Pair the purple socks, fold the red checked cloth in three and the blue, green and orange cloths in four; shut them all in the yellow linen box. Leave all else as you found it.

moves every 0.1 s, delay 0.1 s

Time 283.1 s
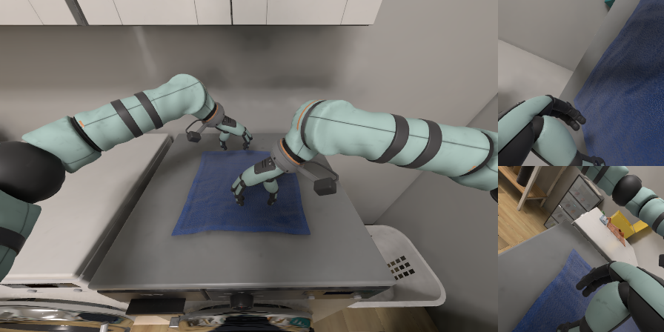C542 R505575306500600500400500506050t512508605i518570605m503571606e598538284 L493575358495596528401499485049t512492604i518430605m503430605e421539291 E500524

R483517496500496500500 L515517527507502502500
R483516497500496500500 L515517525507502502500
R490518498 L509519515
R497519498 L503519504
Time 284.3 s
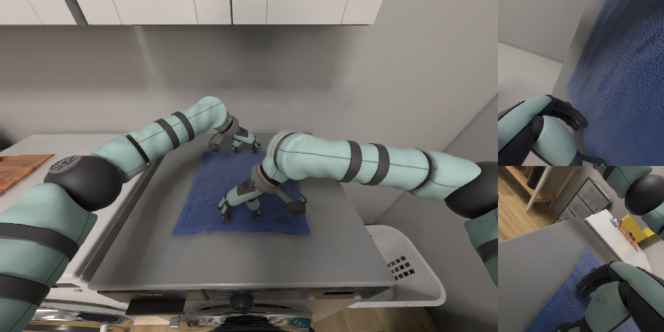C542 R498587305500600500400500499050t512508605i518570605m503571606e591546288 L499588371493593537401497488049t512492604i518430605m503430605e437548295 E500524

hold
hold
hold
R500499499
R500503499 L499502499
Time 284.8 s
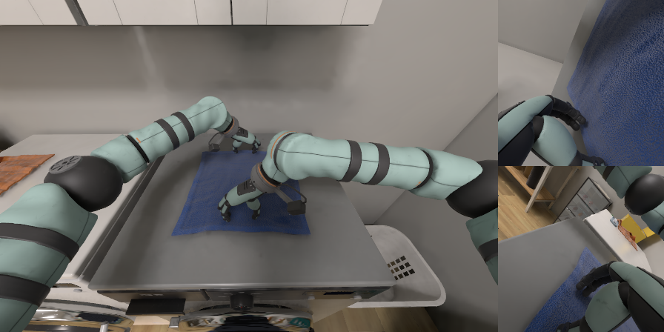C542 R498588305500600500400500499050t512508605i518570605m503571606e591546288 L499588371493593537401497488049t512492604i518430605m503430605e437549295 E500524

R500507499 L499507499
R500509499 L500509499
R500506499 L500508500
R500500499 L499506499
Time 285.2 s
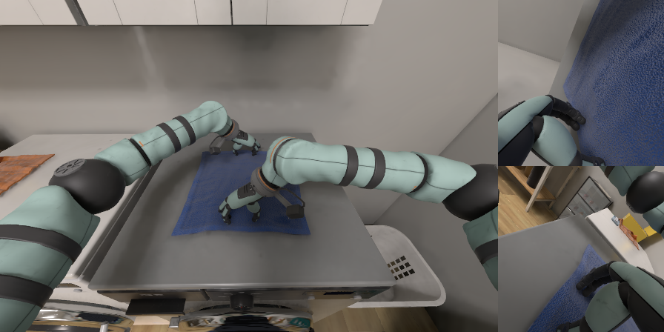C541 R498591305500600500400500499050t512508604i518570605m503570605e591548288 L499591371493593537401498488049t512492604i517430605m503430605e437550295 E500524

hold
Rt501500500 L499503500i501499500
R500501500m501500500 Li502498500
R500501500500500500500
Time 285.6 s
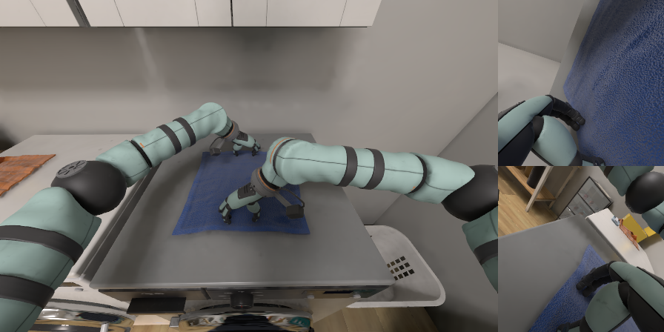C541 R498591305500600500400500499050t512508604i518570605m503570605e591548289 L499591372494593537401498488049t512492604i517430605m503430605e437551295 E500524

Rt501501500 Li502498501
Rm500501500 L499502499i502498501
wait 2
Rt501503500i500499500m500499500 Lt501499500i502500500
Rt501507500i500496500m500498500 Lt501493500i501504500m500502500
Rt501513499i499492500m500496500 Lt501488500i501507500m500504500
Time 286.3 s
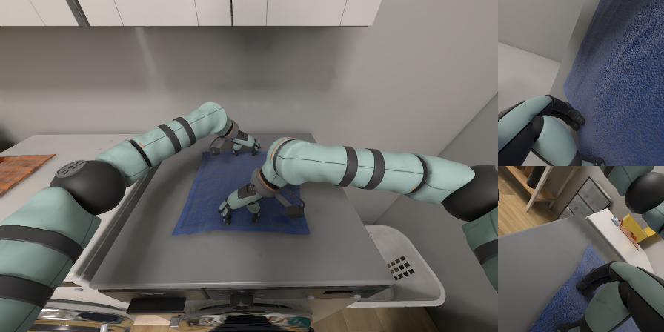C541 R498591305500600500400500499049t513508604i518570605m504570605e591548289 L499591372494593537401498488049t512491604i517430605m503430605e437551295 E500524

Rt501517498i499488499m500494499 L499502499t501485498i500510499m500505499
Rt501515497i500489498m500493499 Lt501486498i500511499m500506499
Rt500509499i500492499m500494500 Lt500492499m500505500
R500501499t500503500m500496500 Lt500498500i501505500
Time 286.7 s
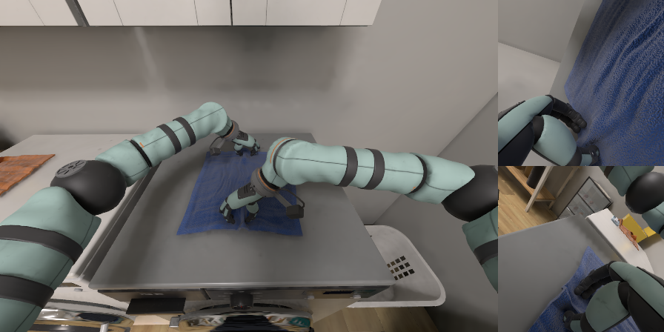C541 R498591305500600500400500499024t513524602i517559604m504564604e591548288 L499591372494593537401498488027t514476603i517438604m504435604e437551295 E500524

Rt500498501i500500501m500499501 L498502499t499503501i501501501
Rt500492502i500505501m500502501 Lt499508501i501497501m500499500
Rt500489502i500507501m500504501 Lt499510501i501495501m500498500
Rt500489501i500508501 Li501495501
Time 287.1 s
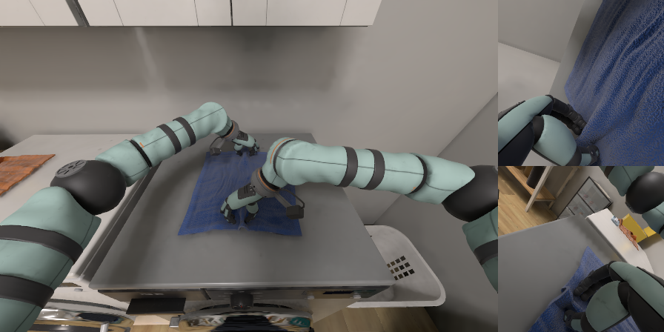C541 R498591305500600500400500499025t513522604i517559605m504562605e591548289 L499591372494593537401498488028t513479604i517440604m504437605e437551295 E500524

Rt500490501i500507501m500504501 Li501494501
R500501500t500492500 Lt500503500i501494501m500499500
Rt500494500i501504500 Li502493501
R500501500t501500500i501500500m500499500 L500503500t500499500i501497501m500501500
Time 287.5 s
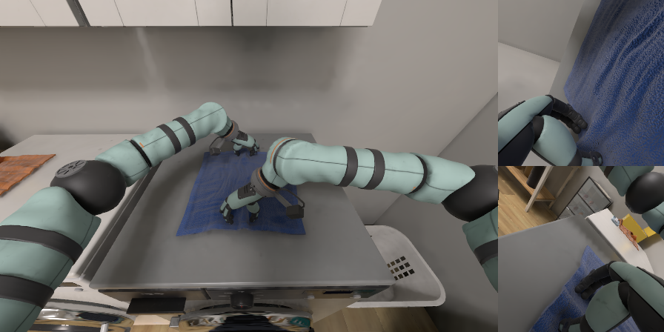C541 R498591305500600500400500499039t512513604i517565606m504565605e591548289 L499591372493593537401498488036t512486604i517439605m503436605e437551295 E500524

Rt501508500i500496500 Li501498501m500500501
Rt501516498i500491499m500496499 Lt501492499i500502500m500502500
Rt501519496i499488498m500495499 Lt501486498i500506499m500504499
R500500500t501516496i500490498m500494499 L499503499t501485497i500508499m500505499
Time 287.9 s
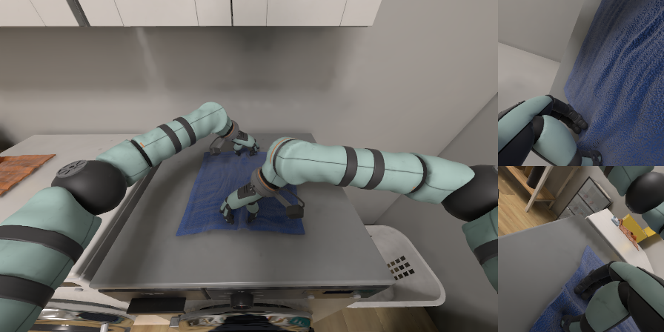C541 R498591305500600500400500499028t513521604i518560605m504563605e591548289 L499591372494593537401498488031t513482604i517440605m504436605e437551295 E500524

Rt501509498i500493499m500495500 Lt501487497i500509499m500505499
R500500499 L498502499t501491498i501507499m500505499
Rt500501501m500498500 Lt500495499i501505499
Rt500499501i500499500 Lt500500501i501501500m500502500
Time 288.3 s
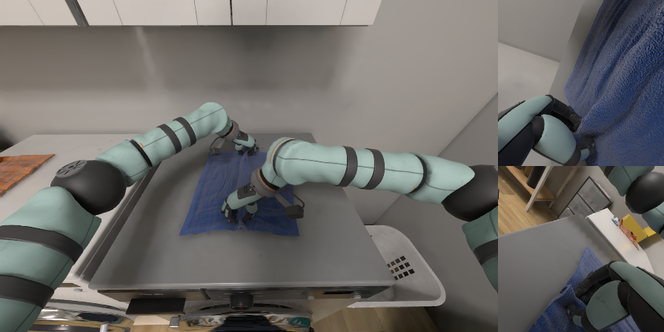C541 R498591305500600500400500499012t514531602i518553604m504557604e591548288 L499591372493593537401498488010t514468601i517449603m504443604e437551295 E500524

R500501499t500498501 Lt499503502i500499501
Rt500497501i500500501m500499501 Lt499504502m500500501
Rt500496501i500501501m500500501 L499502499t499505502i500498502
Rt499494502i500502501 Lt499507502i501496502
Rt500499501i500501500 Li501495502m500501501
R500501500t500505499i500497499m500499500 Lt500506501i501494502
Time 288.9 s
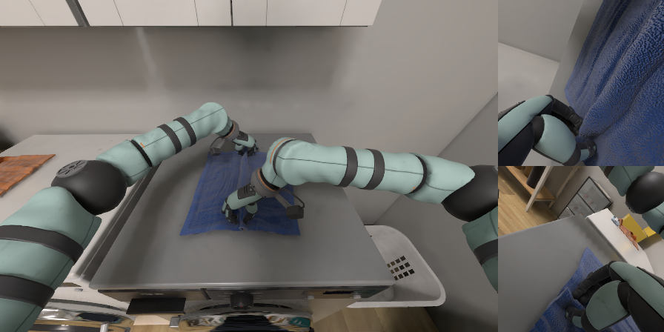C541 R498591305500600500400500499015t513527603i518553605m504556605e591548289 L499591372493593537401498488014t513473604i517449604m504444605e437551295 E500524

Rt501509498i500495499m500498500 Li501493502
Rt501509498i500495499m500497500 Lt501500500i501496502m500502500
R500500500t501511496i500493498m500496499 Lt501493498i500499500m500502499
Ri500492498 Lt501486496i500503499m500504498
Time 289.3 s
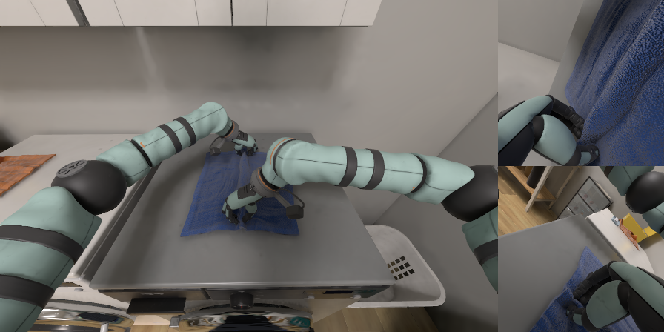C541 R498591305500600500400500499009t513531603i518552604m504555604e591548289 L499591372493593537401498488018t513477605i517449604m504445605e438551295 E500524

Rt500507497i500494498 Lt501483495i500506498m500504498
R500501499t500507498i499494498
Rt500509497i499493497m500497499
Li500505499m500502500
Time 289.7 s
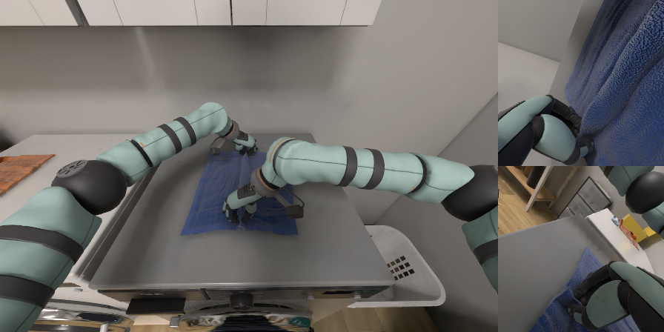C541 R498591305500600500400500499006t514533602i518550604m504553604e591548288 L499591372493593537401498488004t514466602i517451603m504448604e437551295 E500524

Ri500492498
Lt501492497i500506498m500503499
Lm500503499
Rt501510497 Lt501491497i500506498
L498503499
Rm500497499
Ri499491497
Rt500510496 Li500507498
Rm500496500
Ri500491497
hold
Rt501511496i500490497
R500500500 L499502499
R501494500499500500500 L499495499501501500500
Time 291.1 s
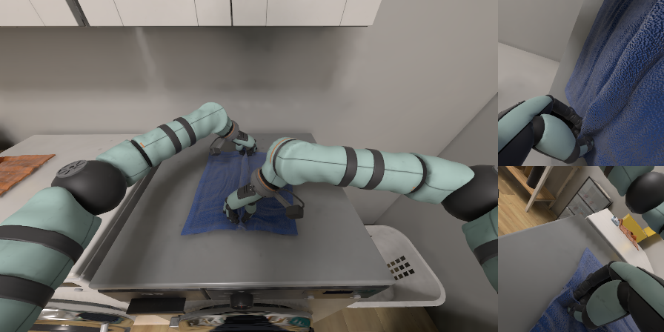C541 R498591305500600500400500499004t514534603i517550605m503551605e591548289 L499591372493593537401498488003t514466602i517451604m503450604e437551295 E500524

R501487500m500496498 L499488499503501500500
R501481499498500500500t500512495 L500482498504501500500m500503499
R501480498i500490496 L500480496504501500500t500491497
R501480498498500500500 L500480496504501500500
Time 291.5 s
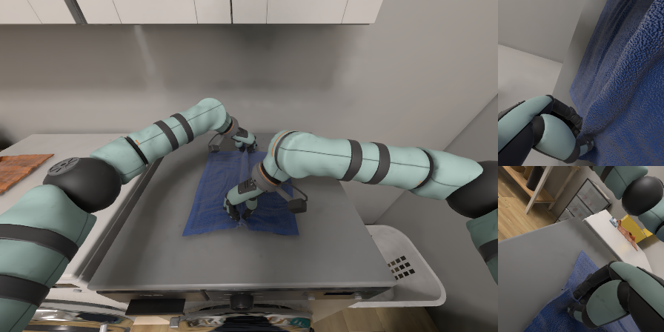C542 R498586305500600498400500499004t514533603i517549605m503551604e591545287 L499587371494591540401498489003t514466602i518451604m503450604e435549294 E500524

R501481499 L500480497504501500500
R501482499498499500500 L500481498503502500500t501490496i499508497
R500482499 L500482499503501500500
R500481499498500500500 L500482498504501499500i500508498
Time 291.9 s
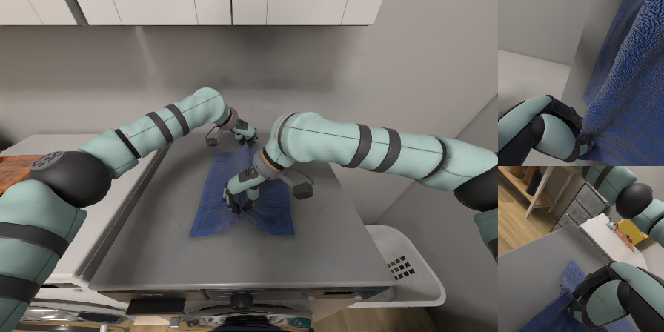C542 R499578305500600495400500498004t514533603i518549605m503551604e591541288 L499579371495589545400499491002t514465603i518451604m503450604e433546294 E500524

R502481499 L501481497504501499500
R507481499498500499500 L507481498504501500500m500503499
R512481499497500499500 L512480498504500500500i499508497m500504499
R515480500497500500500 L515480498503500500500
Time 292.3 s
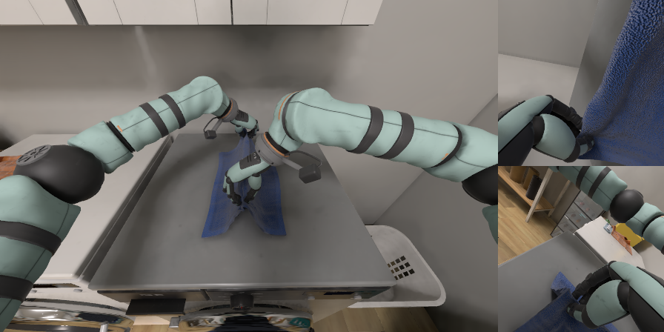C542 R500570305500600493400500498004t514533603i518549605m503551604e591537287 L501571371496586551400500492002t514465603i518451605m503450604e433542294 E500524

R515480500497500500500 L516480498503500501500t500489496
R514480500497500500500 L515480498504500501500i500508497
R514480499497500500500 L514480498504500500500
R514480499497500500500 L514480499504500500500
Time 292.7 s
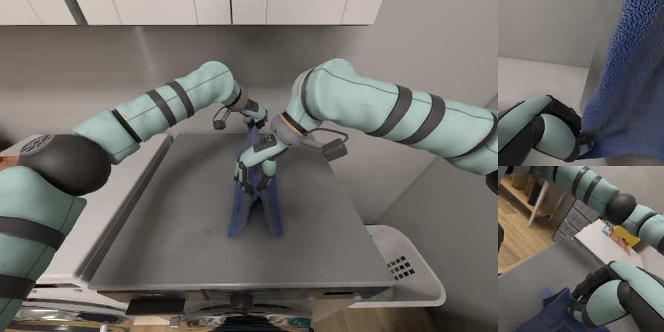C542 R506562305500599488400500498004t514533603i518549605m503551604e595533284 L507563371495584555400499492002t514465603i517451604m503451604e438538294 E500524

R514480500497500500500 L514480498504500500500i499509497
R514480500497500499500 L514480498504500500500e516489499
R513481499498500499500 L513481498504500500500
R508488499499500500500 L508488498m501504499
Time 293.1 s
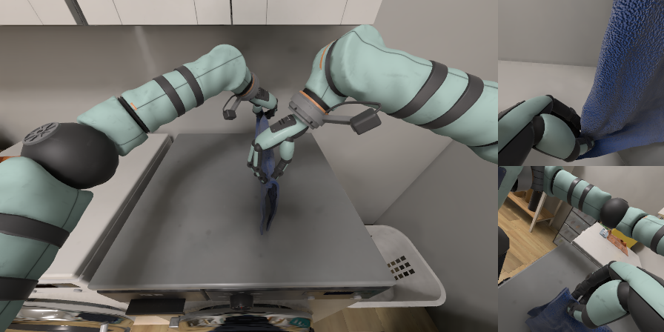C542 R513553305500599484400500498004t514533603i518549605m503551604e598530282 L514554371495580559400500492002t514466603i517451605m503451604e444533294 E500524

R502495499
hold
Lt501488495
hold
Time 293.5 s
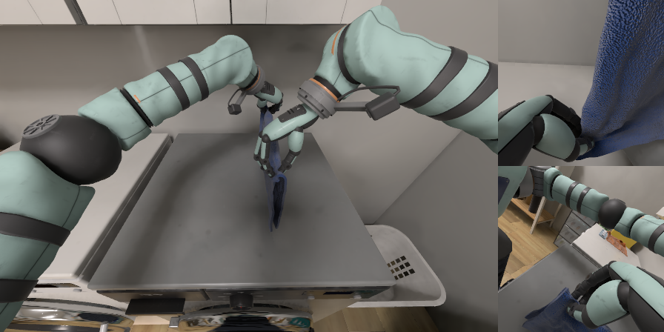C542 R515550305500598483400500499004t514533603i518549605m503551604e599528281 L516551371495579561400500492002t514466603i517452605m504451605e446531293 E500524

hold
R499499498 L499499498
hold
R499499498
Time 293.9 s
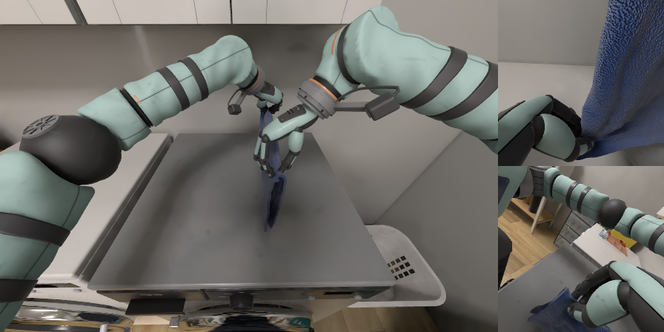C542 R515550305500598483400500499004t514533603i518549605m503551604e599528281 L516551371495579561400500492002t514466603i517452605m504451605e445531293 E500524

hold
hold
hold
hold
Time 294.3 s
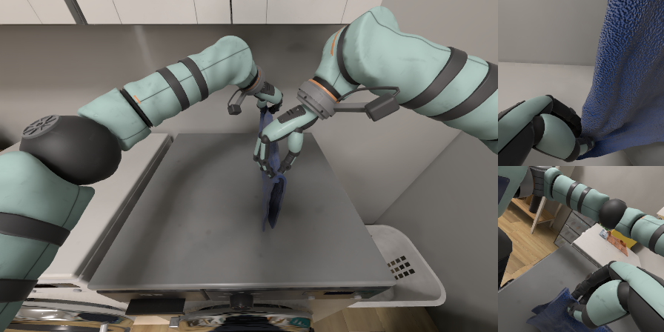C542 R515550305500598483400500499004t514533603i518549605m503551604e599528281 L516551371495579561400500492002t514466603i517452605m504451605e445531293 E500524

hold
hold
hold
hold
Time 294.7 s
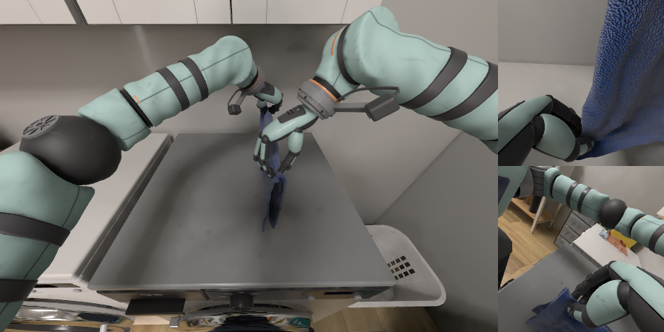C542 R515550305500598483400500499004t514533603i518549605m503551604e599528281 L516551371495579561400500492002t514466603i517452605m504451605e445531293 E500524

hold
hold
hold
hold
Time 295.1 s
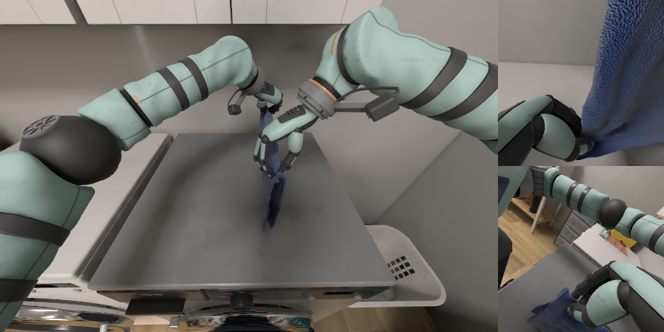C542 R515551305500598483400500499004t514533603i518549605m503551604e599528281 L516551371495579561400500492002t514466603i517452605m504451605e445531293 E500524

hold
hold
hold
hold
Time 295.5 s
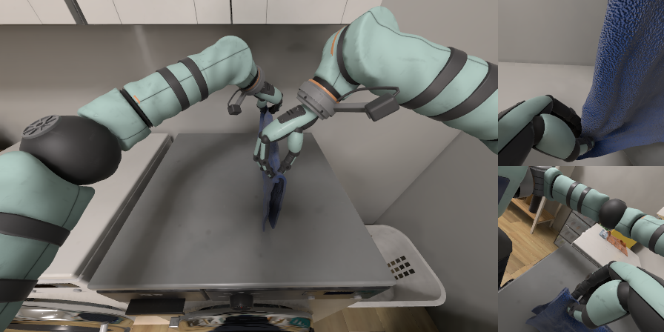C542 R515551305500598483400500499004t514533603i518549605m503551604e599528281 L516551371495579561400500492002t514466603i517452605m504451605e445531293 E500524

hold
hold
hold
hold
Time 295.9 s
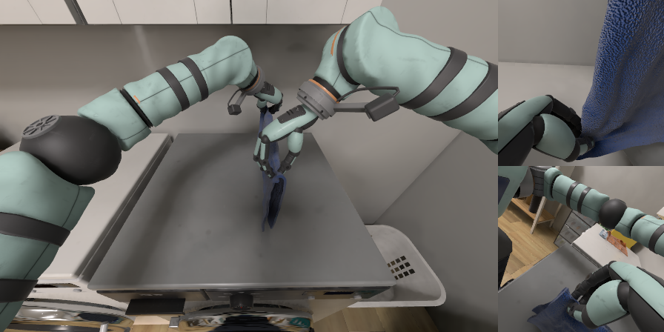C542 R515551305500598483400500499004t514533603i518549605m503551604e599528281 L516551371495579561400500492002t514466603i517452605m504451605e445531293 E500524

hold
hold
hold
hold
R493505498501500497500 L493504498499500497500
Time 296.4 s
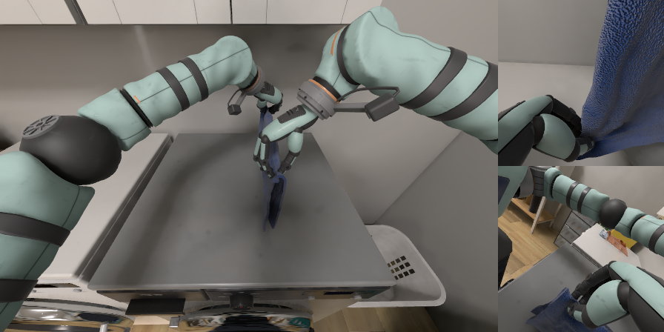C542 R515551305500598483400500499004t514533603i518549605m503551604e599528281 L516551371495579561400500492002t514466603i517452605m504451605e445531293 E500524

R487511498501500495500 L487509498497500494500
R484512499501500494500 L483511499496500493500
R485512499502500494500 L483512499496500494500
R486512498502500494500 L485511498496500494500
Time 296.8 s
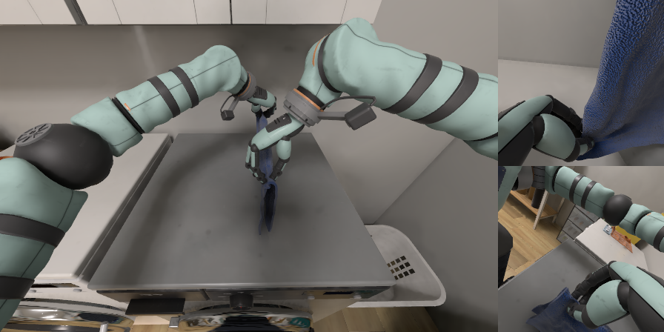C542 R511555305506598484400506498004t514533603i518549605m503551604e594528283 L512555371501582558401506492002t514466603i517451605m504451605e439535294 E500524

R486512497502500494500 L486511497496500493500
R484514497503500494500 L484513498496501494500
R481515498503499494500 L482515499496501494500
R480515498503499494500 L480515499497501494500
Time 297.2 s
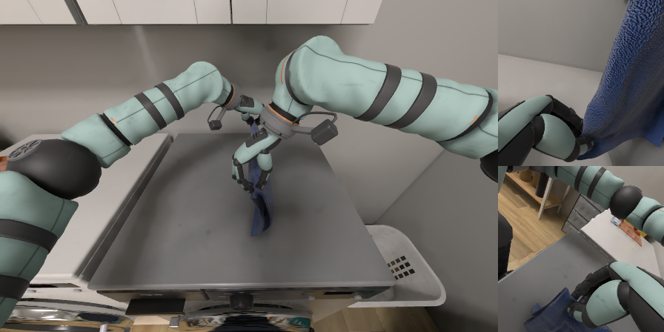C542 R505561304516598487401516499004t514533603i518549605m503550604e587528287 L506561370509585553401515492002t514466603i517451605m504451605e432541294 E500524

R481515498503499495500e478500507 L480515498497501494500
R481515498503499495500 L481515498497501494500
R482516498503500495500t500513495 L482515499497501494500
R482516498504500495500i499491497 L481516499496500494500
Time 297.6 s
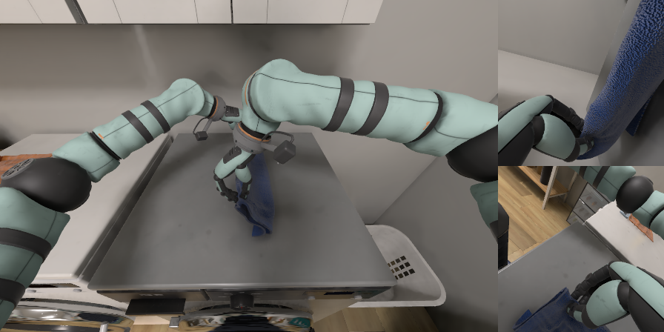C542 R497569304524597491403524498004t514533603i518549605m503550604e578527290 L498568370517586548403524492002t513465603i517451605m504451605e424549292 E500524

R481515498504499495500 L481516499496500494500
R482514498503499496500 L482514499498501495500
R483513498502499497500 L483512498499501497500e493511496
R484512498502499497500 L484512498499501497500e493509496
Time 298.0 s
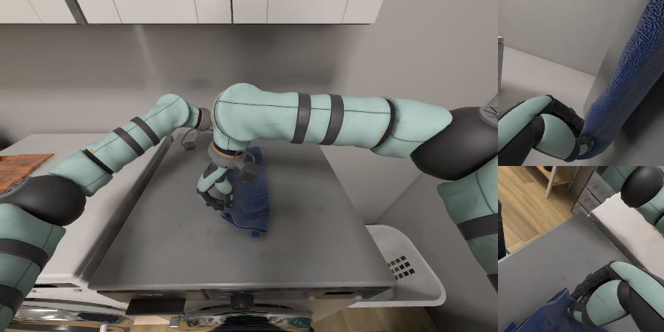C542 R489576304532595496405532499004t514533603i518549605m503550604e568528292 L489576370525586544406532492002t513465603i517451605m504451605e419556290 E500524

R484512498503499497500 L483512498498500497500
R483512498503499497500 L483512499498500497500
R484512498502499498500 L484512499499501497500
R487510498502500499500 L487510498
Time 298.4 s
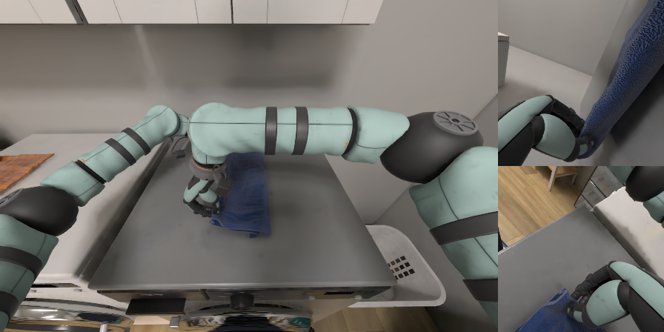C542 R481582304537593499407537498004t514533603i518549605m503550604e558530292 L482582370530586542407536492002t513465603i517451605m504451605e414560288 E500524

R490507498 L490507498
R492506499 L492505498
R493506499 L493505498
R496503499 L495503499
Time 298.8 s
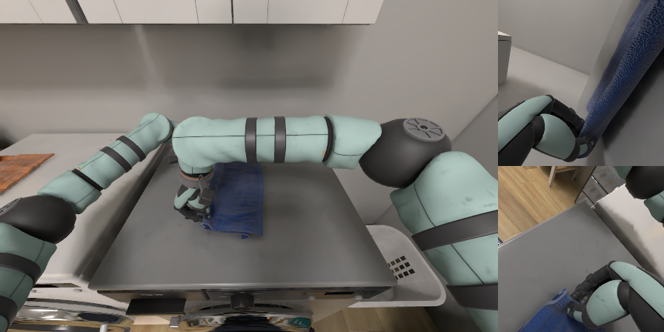C542 R476587304538593500407538499004t514533603i518549605m503550604e552533293 L477586370531585541408538492002t513465603i517451605m504451605e412564286 E500524

L499500499
hold
hold
hold
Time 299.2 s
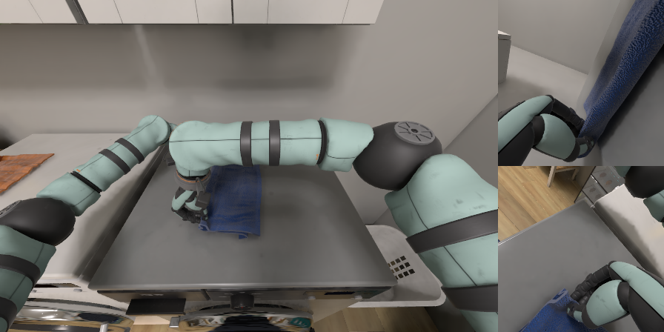C542 R474588304538593500407538499004t514533603i518549605m503550604e551533293 L475588370531586541408538492002t513465603i517451605m504451605e412564286 E500524

hold
hold
R502498499 L502497499
hold
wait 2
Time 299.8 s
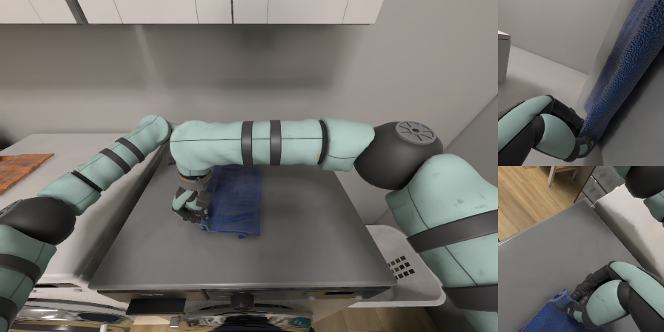C542 R475588304538593500407538499004t514533603i518549605m503550604e551533293 L476587370531586541408537492002t513465603i517451605m504451605e412564286 E500524

R496498499 L496498498
R491498499 L491498498
R489497499 L489497498
R489497498 L489497498
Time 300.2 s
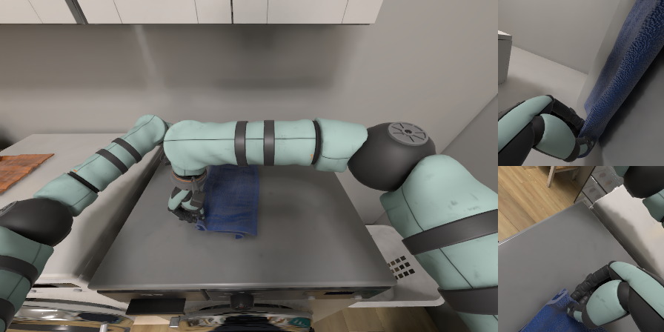C542 R472587304538593500407538499004t514533603i518549605m503550604e549533292 L473587370531586541408537492002t513465603i517451605m504451605e411564285 E500524

R489497498 L490498498
R490497499 L490498498
R490498499 L489497499
R489498498 L489497499
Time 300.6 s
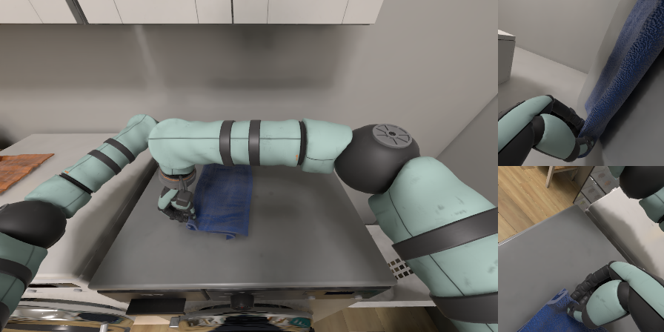C542 R467587304538593500407538499004t514533603i518549605m503550604e544534291 L468587370531586541408538492002t513465603i517451605m504451605e409565284 E500524

R489497498 L490497498
R490497498 L491497498
R495498499 L494498498
hold
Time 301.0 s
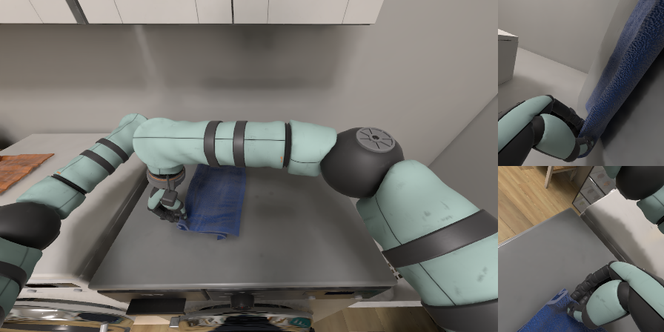C542 R462587304538593500407538499004t514533603i518549605m503550604e539534290 L463587370531586541408537492002t513465603i517451605m504451605e407564283 E500524

hold
hold
hold
R506488499498500504500 L506488498502499504500
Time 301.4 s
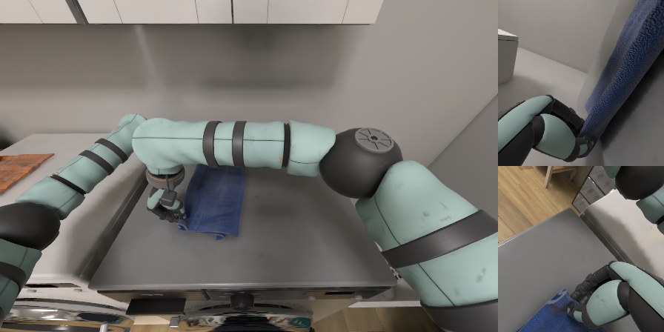C542 R462587304538593500407538499004t514533603i518549605m503550604e538534290 L463587370531586541408537492002t513465603i517451605m504451605e407564283 E500524

R511479500496501507500 L512479499503498507500
R515476500496501508500 L515475498504499508500
R515477499495501508500 L514475498504499509500e505479506
R513477499495501508500 L513476499504499509500e506478506
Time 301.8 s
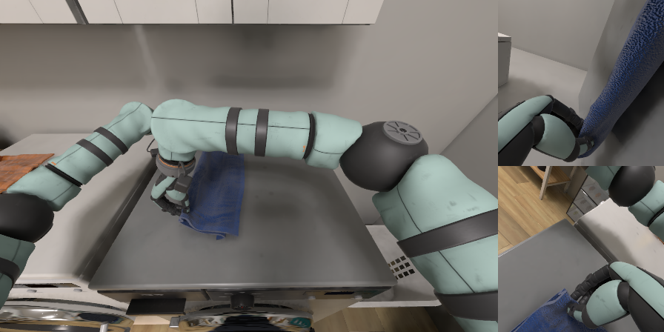C542 R466579304528596495404528498004t514533603i518549605m503550604e546533292 L467579370522586546404528492002t513465603i517451605m504451605e407559284 E500524

R512477500495501508500 L513476499504499508500
R513477500495501507500m501496499 L513477498504499508500m500504498
R514476500496501507500i499490496e520496500 L513476498504498508500
R513477499497501506500 L512477498504499507500
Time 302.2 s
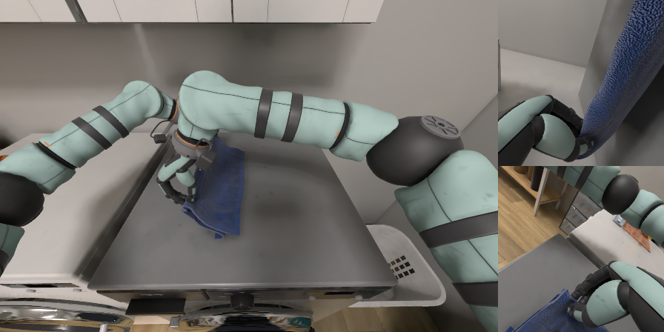C542 R471569304517598488401516498004t514533603i518549605m503550604e555532292 L472569370510585551402516492002t514466603i517451605m504451605e409550286 E500524

R511477499498501505500 L512477498504500506500
R511479499498500505500 L511479499504500505500
R511479499499500505500 L511479499503500505500
R511478499499500504500 L511478498503500505500
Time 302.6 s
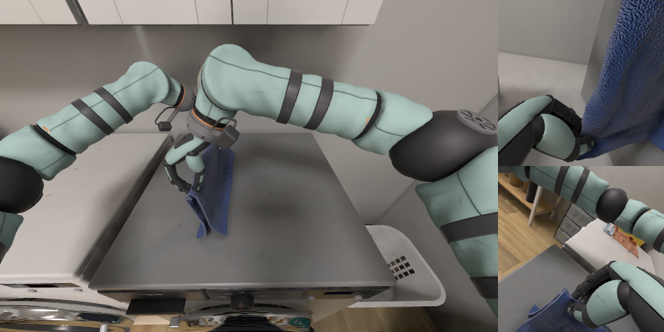C542 R475560304508599485400508499004t514534603i517549605m504551605e563529292 L477560371502583556401508492002t514466603i517452605m504451605e412543288 E500524

R511477499498500504500 L511477498504499505500
R511478499498500504500 L511477498504499505500
R510480499499500504500 L510480499503500504500
R506488499499500503500 L506487499502500502500
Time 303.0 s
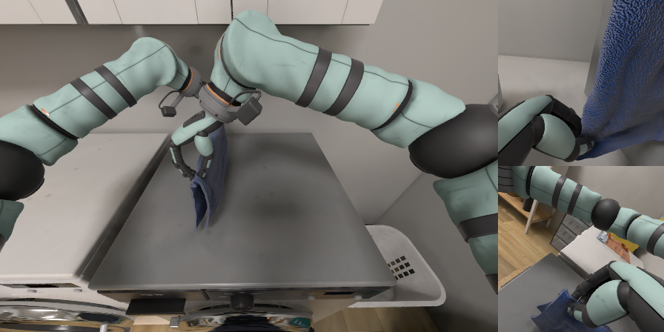C542 R480551304502599483400502499003t514534603i517549605m504551605e568527291 L481551371496580560400501491002t514466603i517452605m504451604e416537289 E500524

R502495499 L502495499501500501500
hold
R500499498
hold
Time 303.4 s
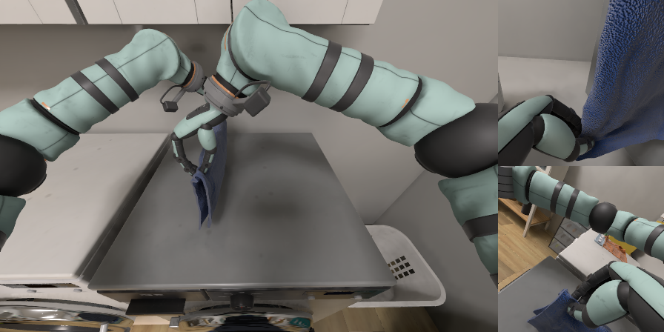C542 R481549304500598482400500499003t514534603i517549605m504551605e569527291 L482549371495579561400500491002t514466603i517452605m504451604e418535289 E500524

hold
L501498498
hold
hold
